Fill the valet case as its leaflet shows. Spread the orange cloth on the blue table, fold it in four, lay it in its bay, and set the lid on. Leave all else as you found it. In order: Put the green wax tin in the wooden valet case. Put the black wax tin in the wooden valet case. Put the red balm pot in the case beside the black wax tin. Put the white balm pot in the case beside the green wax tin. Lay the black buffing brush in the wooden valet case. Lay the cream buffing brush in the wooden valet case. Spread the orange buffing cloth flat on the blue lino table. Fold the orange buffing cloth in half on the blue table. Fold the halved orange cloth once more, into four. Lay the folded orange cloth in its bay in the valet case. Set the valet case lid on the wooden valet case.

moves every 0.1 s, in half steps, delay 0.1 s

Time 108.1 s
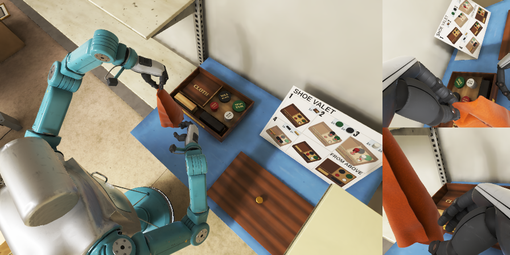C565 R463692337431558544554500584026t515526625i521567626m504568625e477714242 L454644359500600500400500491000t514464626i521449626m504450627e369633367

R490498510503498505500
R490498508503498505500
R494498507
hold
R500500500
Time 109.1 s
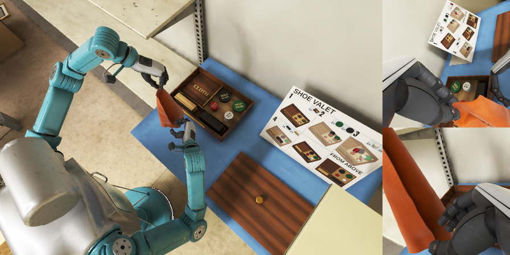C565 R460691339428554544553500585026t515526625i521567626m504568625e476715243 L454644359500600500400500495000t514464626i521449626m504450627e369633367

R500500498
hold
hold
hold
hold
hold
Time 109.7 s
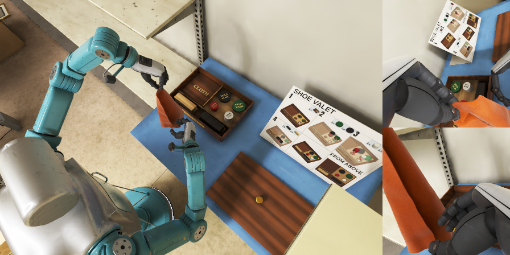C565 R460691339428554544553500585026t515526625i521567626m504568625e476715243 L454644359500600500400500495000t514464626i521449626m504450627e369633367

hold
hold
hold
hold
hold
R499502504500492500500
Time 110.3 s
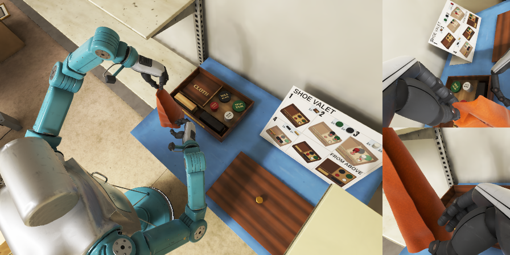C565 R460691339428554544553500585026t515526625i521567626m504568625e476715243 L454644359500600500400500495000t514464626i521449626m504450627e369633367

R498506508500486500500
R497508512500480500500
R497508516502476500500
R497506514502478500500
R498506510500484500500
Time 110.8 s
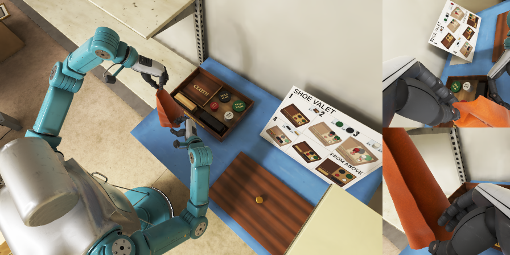C565 R459693341422553532538500592026t515526625i521567626m504568625e477713246 L454644359500600500400500495000t514464626i521449626m504450627e369633367

R490510508
R482512508500496500500
R476516507
R476518509
R478516508
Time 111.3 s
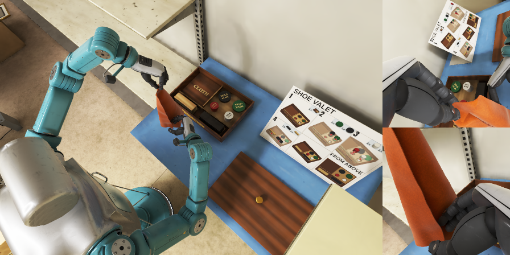C565 R455696343420554528533500595026t515526625i521567626m504568625e475714249 L454644359500600500400500495000t514464626i521449626m504450627e369633367

R480512506
R487508503
hold
hold
Rt500504500i500496500m500498500
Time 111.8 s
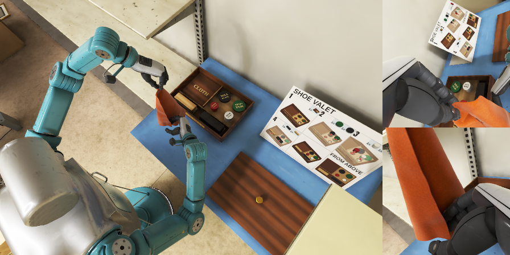C565 R452698344420554528533500594026t515526625i521567626m504568625e473715249 L454644359500600500400500495000t514464626i521449626m504450627e369633367

R500500502t500506500i500494500m500495500
Rt500506500i500494500
Rt500505500i500494500m500495500
Rt500505500i500494500m500495500
Rt500505500i500493500m500495500
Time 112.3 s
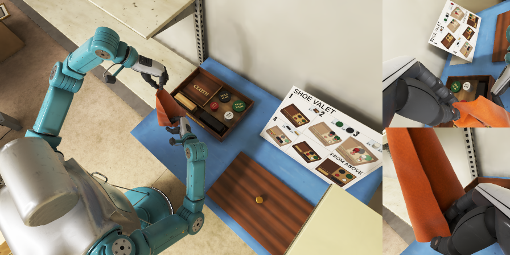C565 R452698345420554528533500594012t516533625i521559626m504562625e473715249 L454644359500600500400500495000t514464626i521449626m504450627e369633367

Rt500505500i500493500m500495500
Rt500505500i500493499m500495500
Rt500505500i500492498m500495500
Rt499506500m500495500
Rt500508499m500495500
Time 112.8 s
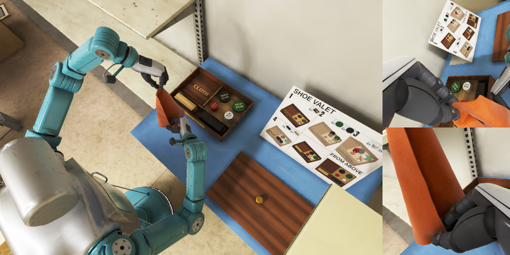C565 R452698345420554528533500594000t515538625i522552626m504554625e473715249 L454644359500600500400500495000t514464626i521449626m504450627e369633367

Rt500504499i499497499m500495500
Rt500503499m500494500
Rt501509497i499493498m500498499
Rt501515495i499490496m500498497
Rt502519493i498488495m501496496
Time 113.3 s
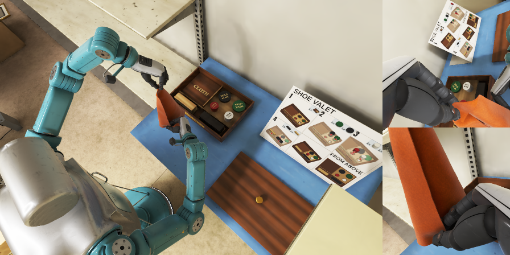C565 R452698345420554528533500594000t515539626i522551626m504550626e473715249 L454644359500600500400500495000t514464626i521449626m504450627e369633367

Rt502519494
R498500500
Rm500496498
R498500502
R498500502
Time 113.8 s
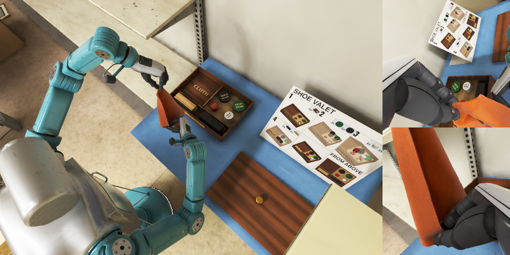C565 R452698345420554528533500594000t514539626i521549625m504550625e473715249 L454644359500600500400500495000t514464626i521449626m504450627e369633367

R498500502
hold
R498500500
R500500498
R513498497
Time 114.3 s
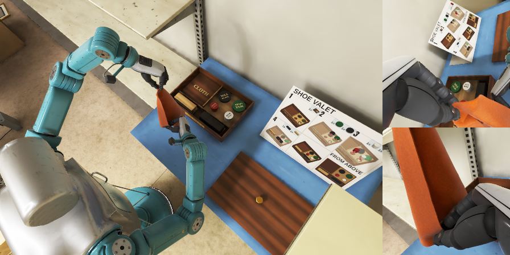C565 R451698345420554528533500594000t514539626i521549625m504550625e473715249 L454644359500600500400500495000t514464626i521449626m504450627e369633367

R528494492
R541490488
R548488486
R546490487
R533492489
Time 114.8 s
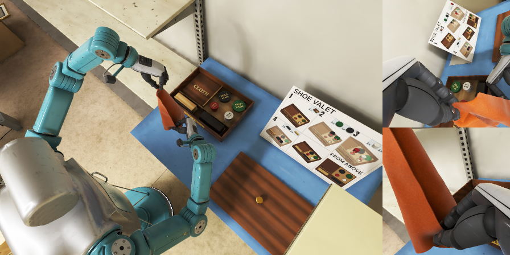C565 R461696342420554528533500594000t514539626i521549625m504550625e477712247 L454644359500600500400500495000t514464626i521449626m504450627e369633367

R518496494
hold
hold
hold
hold
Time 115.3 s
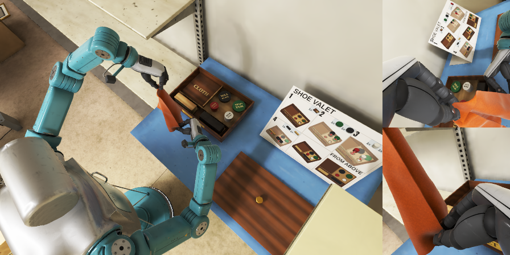C565 R463695341420554528533500594000t514539626i521549625m504550625e478711247 L454644359500600500400500495000t514464626i521449626m504450627e369633367

hold
hold
hold
hold
hold
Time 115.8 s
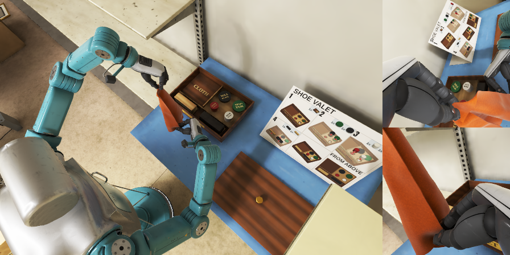C565 R463695341420554528533500594000t514539626i521549625m504550625e478711247 L454644359500600500400500495000t514464626i521449626m504450627e369633367

hold
hold
hold
hold
R504494501497502493500 L497502503502500500500
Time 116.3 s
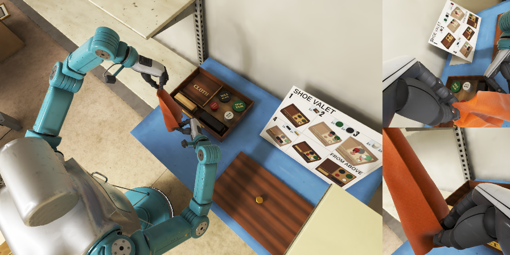C565 R463695341420554528533500594000t514539626i521549625m504550625e478711247 L454644359500600500400500495000t514464626i521449626m504450627e369633367

R506488499494504489500 L494504509506500501500
R509482498492504482500 L492506510508500502500
R511476496489506477500 L492506510508500500500
R513472495486506470500 L491508514510500500500
R513468495484506468500 L488512520512500501500
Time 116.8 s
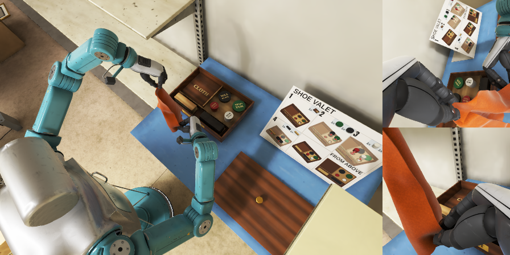C565 R466692341430567526537501593000t514539626i521549625m504550625e482706248 L452645362500600506400500495000t514464626i521449626m504450627e367633368

R513468497484506468500 L485514523514500501500
R513468497484508468500 L487514524514500501500e478498508
R515468495482508468500 L490516528514500501500e484500507
R515468495485508466500 L496516530514500501500e490506506
R515472499484506468500 L497518534512500501500e490508506
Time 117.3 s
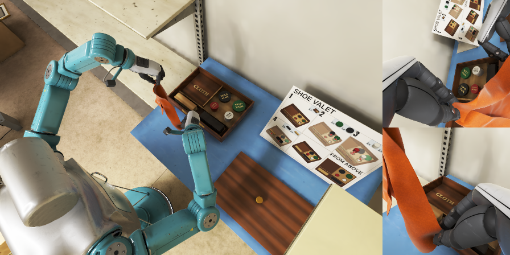C565 R470684339455587519543503590000t514539626i521549625m504550625e488693254 L449649368499598518400500495000t514464626i521449626m504450627e363634370

R513470499484506468500 L499516535512500501500
R512472501484508468500 L507518536
R514474503484508468500e505438524 L518522541
R515476505482506468500e508430518 L523522544
R517474508484506468500e507426514 L521520543
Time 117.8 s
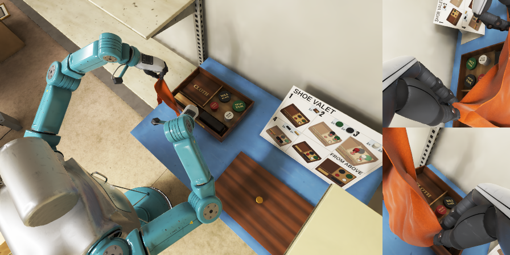C565 R475677339483598508550502587000t514540626i521549625m504550625e490678260 L451654379498597524400499495000t514464626i521449626m504450627e363637371

R530466515489508475500e501428513 L521518537
R546456526493510484500e494436517 L521514535
R559454541496510491500 L524514532
R568456554498508498500 L522516531
R567460557500508500500 L517512524
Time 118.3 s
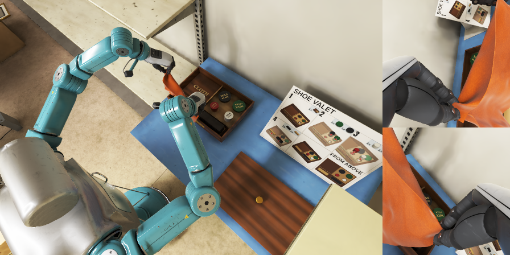C565 R487667346500600499557501582000t514540626i521549625m504550625e489660266 L457658388498597524400499495000t514464626i521449626m504450627e368639370

R560464554502508498500 L511506517
R544474542 L510504512
R529482527502504498500 L508506512
R515492514 L504504509
hold
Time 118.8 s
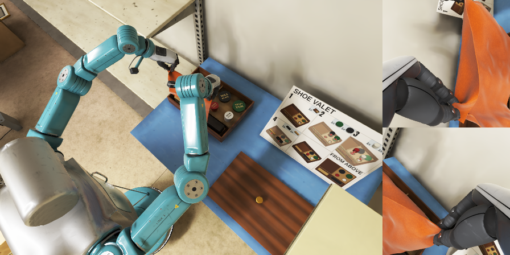C565 R499660356500600499561501579000t514539626i521549625m504550625e482649274 L459660393498597524400500495000t514464626i521449626m504450627e372640368

hold
hold
hold
hold
hold
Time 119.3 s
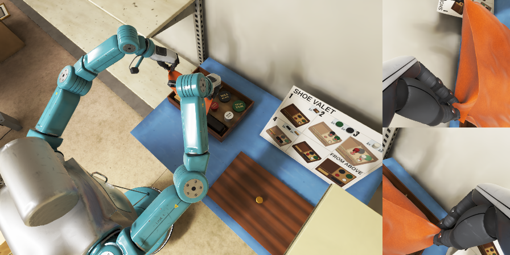C565 R499660356500600500561500579000t514539626i521549625m504550625e481649274 L459660393498597525400500495000t514464626i521449626m504450627e372640368

hold
hold
hold
hold
hold
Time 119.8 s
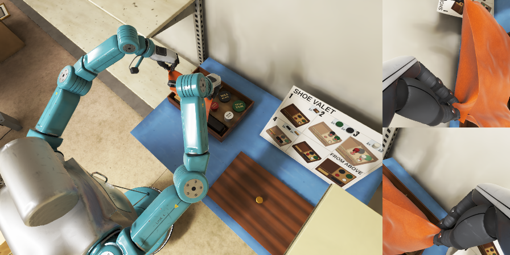C565 R499660356500600500561500579000t514539626i521549625m504550625e481649274 L459660393498597525400500495000t514464626i521449626m504450627e372640368

hold
hold
hold
hold
hold
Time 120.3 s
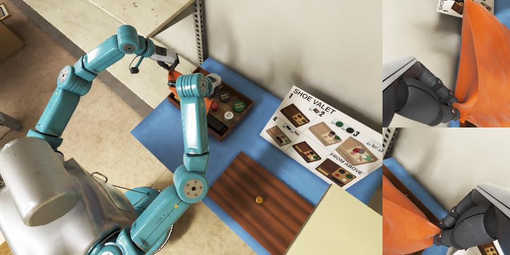C565 R499660356500600500561500579000t514539626i521549625m504550625e481649274 L459660393498597525400500495000t514464626i521449626m504450627e372640368

hold
hold
hold
hold
hold
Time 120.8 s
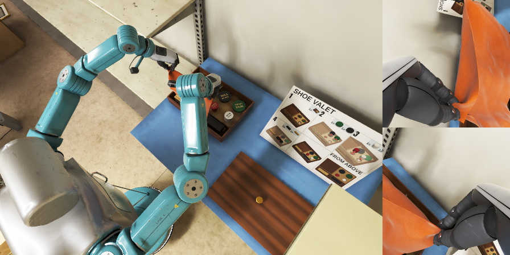C565 R499660356500600500561500579000t514539626i521549625m504550625e481649274 L459660393498597525400500495000t514464626i521449626m504450627e372640368

hold
hold
hold
hold
R498516500 L500516498
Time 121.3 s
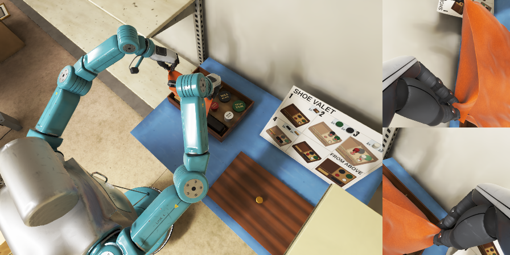C565 R499660356500600500561500579000t514539626i521549625m504550625e481649274 L459660393498597525400500495000t514464626i521449626m504450627e372640368

R497536497 L500536498498500498500
R497560495502500498500 L498560500
R493576492503500497500 L496576499497502497500
R484584480 L495586497497502497500e475544521
R472584469502500498500 L491588492497500497500e469542520
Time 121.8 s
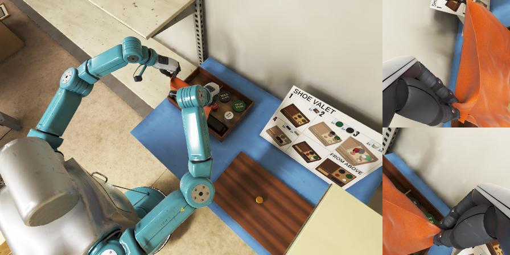C565 R498674355502600502561498579000t514539626i521549625m504550625e485658271 L459674392500597523400501496000t514464626i521449626m504450627e368647372

R459578454503500497500e529564449 L479582475497500497500
R449576444503500497500e526560444 L462580459495500497500
R444572439502500498500 L450574448495500497500
R442572436502500498500 L445572443495502497500
R444572439502500498500 L443572441495502497500
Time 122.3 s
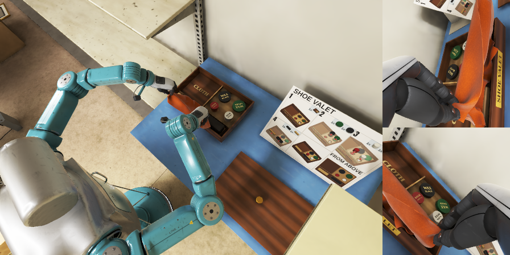C565 R486694342505600505561493579000t514539626i521549625m504550625e492675258 L451695383503598520400504495000t514464626i521449626m504450627e356658378

R444574439 L444572439495500497500
R444574439502500498500 L444572439495500497500
R446576439 L445574441
R447578442502500498500e495544458 L447576444494500499500
R447578444501500496500 L449576444495502497500
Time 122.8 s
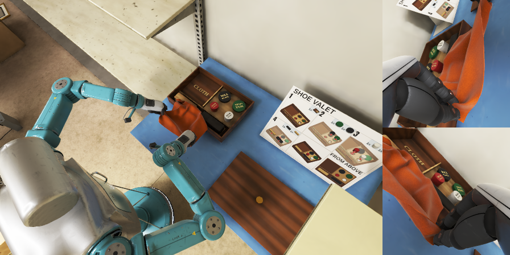C565 R470716324507599508561489579000t514539626i521549625m504550625e492692243 L435716366507599516400507496000t514464626i521449626m504450627e338671379

R447578444503500497500 L448578446495502497500
R449578444 L448578446495500497500e459538489
R452576447502500498500 L452574449
R455566451 L455564451496500499500
R460546457500500498500 L460546459
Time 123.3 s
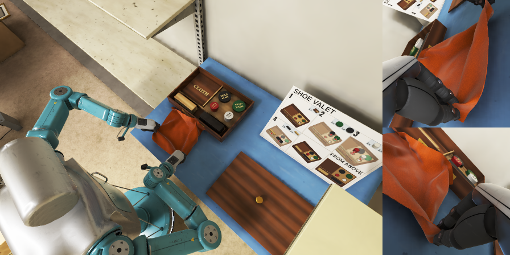C565 R458734311509599511560486578000t514539626i521549625m504550625e489702235 L423734353509599512401510496000t514464626i521449626m504450627e329680377

R465528462e489518485 L467528464498502500500
R472516469 L474516470
R476510477 L477510475500500500500i499511496
R487504485t502510496i500497498m500502499 L485504484t502488496i500504498m500501498
Rt502495499i501511502m500513501 Lt502503498i500488501m500487500
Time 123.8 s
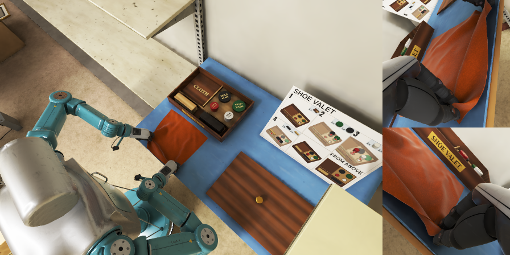C565 R450739303510599511560485578000t514539626i521549625m504550625e485708230 L415739344510599511401510496000t514464626i521450626m504450627e323686374

Rt501484499i500521500m500515500 L500500500500500500500t501512499i500481500m500481499
Rt502483499i500522500m500517501 Lt501515499i500479499m500484499
R500500500t500487499m500511500 Lt500512500i500487499m500489499
Rt500495499 Lt500505500i500495500
Rt500499500i500502500
